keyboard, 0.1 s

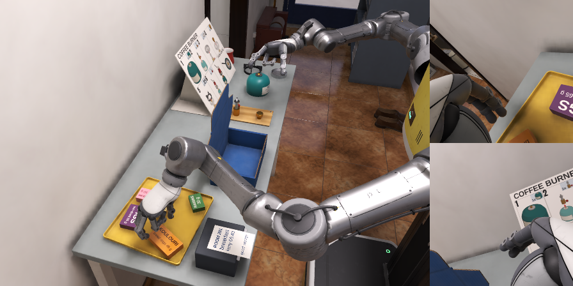R 192 616 1144, -38 50 -78, -90 0 44, 104, tips 9 -10 133, 26 112 135, 6 113 135, -11 43 71. L -161 793 582, 1 100 0, 71 0 71, 71, tips 12 -8 134, 26 -94 136, 7 -95 135, -11 -43 71. Base. Camera 875, 0 65 76, 100 0 0

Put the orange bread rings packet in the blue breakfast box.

L> f12
